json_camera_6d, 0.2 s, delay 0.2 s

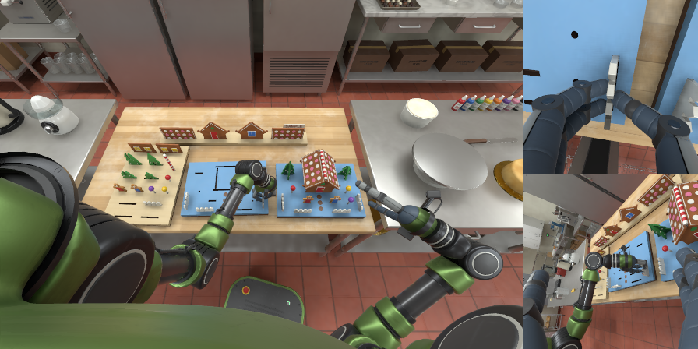R 285 53 582, -57 -45 69, 60 35 72, 126, tips 0 -75 146, 12 74 147, -12 74 147. L 6 100 976, -9 51 85, 100 2 9, 1, tips 0 9 145, 12 -9 146, -12 -9 146. Base. Camera 1795, 0 -51 -86
{"right": {"position": [0.285, 0.053, 0.582], "rotation": [0.567, -0.821, -0.069, 0.598, 0.353, 0.720], "gripper": 0.126, "thumb": [0.000, -0.075, 0.146], "index": [0.012, 0.074, 0.147], "middle": [-0.012, 0.074, 0.147]}, "left": {"position": [0.006, 0.100, 0.976], "rotation": [-0.026, -0.859, 0.511, 0.996, 0.022, 0.087], "gripper": 0.001, "thumb": [0.000, 0.009, 0.145], "index": [0.012, -0.009, 0.146], "middle": [-0.012, -0.009, 0.146]}, "base": [0.000, 0.000, 0.000]}

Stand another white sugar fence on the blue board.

{"right": {"position": [0.285, 0.053, 0.582], "rotation": [0.566, -0.821, -0.070, 0.599, 0.352, 0.719], "gripper": 0.126, "thumb": [0.000, -0.075, 0.146], "index": [0.012, 0.074, 0.147], "middle": [-0.012, 0.074, 0.147]}, "left": {"position": [0.006, 0.106, 0.984], "rotation": [-0.026, -0.859, 0.511, 0.996, 0.022, 0.087], "gripper": 0.000, "thumb": [0.000, 0.006, 0.144], "index": [0.012, -0.006, 0.145], "middle": [-0.012, -0.006, 0.145]}, "base": [0.000, 0.000, 0.000]}
